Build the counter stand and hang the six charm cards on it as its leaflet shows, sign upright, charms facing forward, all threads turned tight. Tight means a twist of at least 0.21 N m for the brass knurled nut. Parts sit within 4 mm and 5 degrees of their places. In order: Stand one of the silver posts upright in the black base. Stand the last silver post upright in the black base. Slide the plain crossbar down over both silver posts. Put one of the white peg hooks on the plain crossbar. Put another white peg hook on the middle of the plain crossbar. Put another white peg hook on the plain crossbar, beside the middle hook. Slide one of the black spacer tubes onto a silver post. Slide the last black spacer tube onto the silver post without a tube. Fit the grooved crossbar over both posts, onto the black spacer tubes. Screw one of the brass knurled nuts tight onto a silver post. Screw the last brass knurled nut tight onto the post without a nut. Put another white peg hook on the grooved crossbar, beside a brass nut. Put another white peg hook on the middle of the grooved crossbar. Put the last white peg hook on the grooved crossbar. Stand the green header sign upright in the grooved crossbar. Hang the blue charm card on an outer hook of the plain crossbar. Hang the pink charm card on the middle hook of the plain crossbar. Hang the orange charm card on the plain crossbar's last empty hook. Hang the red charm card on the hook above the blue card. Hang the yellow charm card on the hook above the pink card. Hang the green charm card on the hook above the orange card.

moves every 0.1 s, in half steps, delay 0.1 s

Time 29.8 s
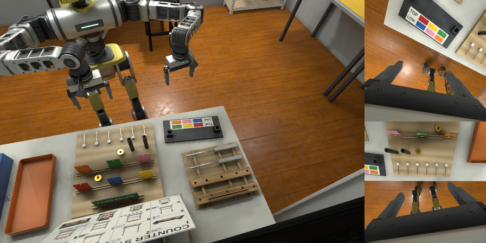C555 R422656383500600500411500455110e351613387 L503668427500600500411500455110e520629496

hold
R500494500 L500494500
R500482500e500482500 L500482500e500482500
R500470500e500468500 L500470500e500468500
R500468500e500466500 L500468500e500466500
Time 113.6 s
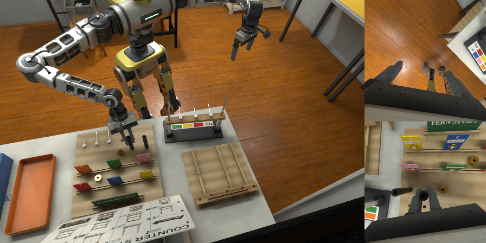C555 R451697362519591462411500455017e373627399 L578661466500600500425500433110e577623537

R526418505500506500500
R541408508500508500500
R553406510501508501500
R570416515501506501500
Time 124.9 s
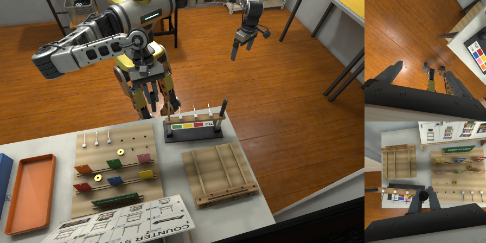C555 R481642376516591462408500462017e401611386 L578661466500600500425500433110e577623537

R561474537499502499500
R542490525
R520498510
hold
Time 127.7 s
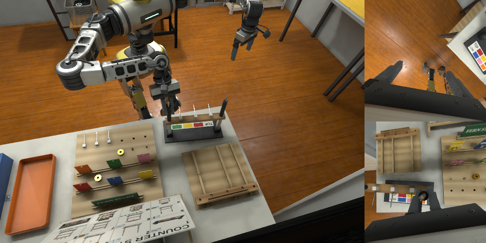C555 R493672383516591461407500462016e416619382 L578661467500600500425500433110e577623537

hold
hold
hold
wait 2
R497490506
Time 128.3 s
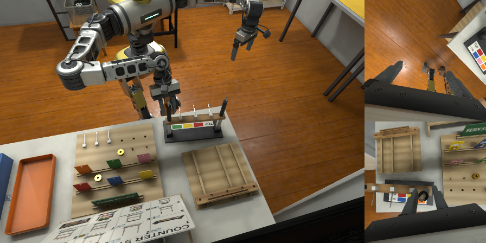C555 R493672383516591461407500462035e416619382 L578661466500600500425500433110e577623537

R496478510
R493468513
R494460516500500500520
R492442517
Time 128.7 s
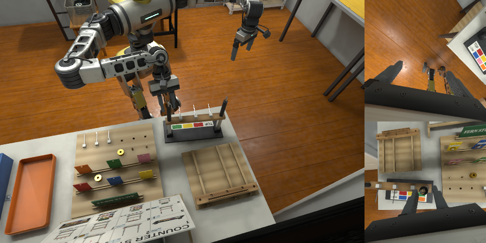C555 R492667385516591461407500462035e415618382 L579661466500600500425500433110e577623537

R494426516e503464506
R497416506e502456507
R503418494
R505436488
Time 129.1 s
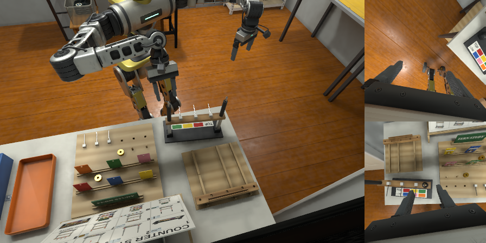C555 R491651388516591461407500462055e415611383 L578661467500600500425500433110e577623537

R504460490
R503482494
R501494499
hold
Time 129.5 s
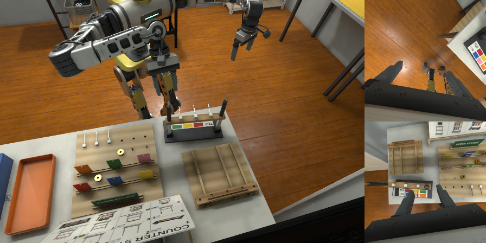C555 R492643386516591462407500462055e416607384 L578661466500600500425500433110e577623537

hold
B501500501
B506500508
B517500522
R504502498 L503502500 B529501538
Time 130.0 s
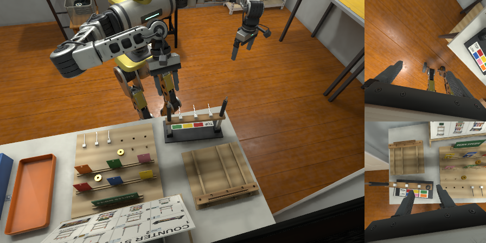C555 R494643386516591462408500461055e418607383 L580661467500600500427500432110e577623537

B540502552
L504502501 B547503562
R503500500 B552503568
B553503570
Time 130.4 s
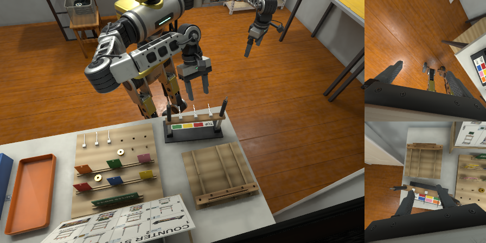C555 R526643382522591465415500447055e447607369 L597661476500600500438500421110e582623544

R501500501 B552503569
B547503563
L499500501 B540503553
B530502540
